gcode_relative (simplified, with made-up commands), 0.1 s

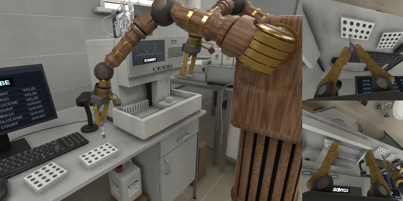R 387 57 333, 20 7 -98, -13 99 5, 74. L 547 442 169, 19 9 -98, -42 91 0, 13. Camera -90 770 478, 68 -66 -32, -71 -70 -4

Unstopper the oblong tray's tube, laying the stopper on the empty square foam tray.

T1 G91 G1 X4.9 Y11.7 Z-9.6 A1.3 B-3.3 C1.9 S66.7
T2 G91 G1 X-3.6 Y-18.4 Z12.7 A0.0 B0.0 C0.0 S0.0
